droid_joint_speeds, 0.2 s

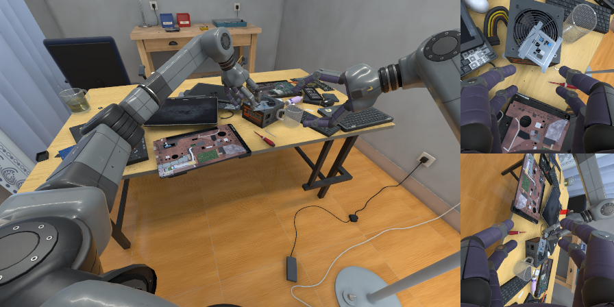R joints 68 25 -43 91 101 -78 -23, 682 100 242, -3 84 -54, 17 54 83, 85, tips 22 -52 176, 22 52 176, -22 52 176, -22 -52 176. L joints 74 49 -50 60 -100 84 -99, 816 355 133, 38 -26 -89, -27 -95 17, 78, tips 22 49 176, 22 -49 176, -22 -49 176, -22 49 176. Torso joints 426. Camera 123 42 505, 65 37 -67, 49 -87 0

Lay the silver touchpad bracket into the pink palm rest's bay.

[0.00, 0.00, 0.00, 0.00, 0.00, 0.00, 0.00, 0.43, 0.000, 0.000, 0.000, 0.000, 0.000, 0.000, 0.000, 0.000, 0.000, 0.000, 0.000, 0.000, 0.28, -0.45, -0.08, -0.68, -0.06, 0.05, -0.92, 0.48, 0.000, 0.000, 0.000, 0.000, 0.000, 0.000, 0.000, 0.000, 0.000, 0.000, 0.000, 0.000, 0.000]
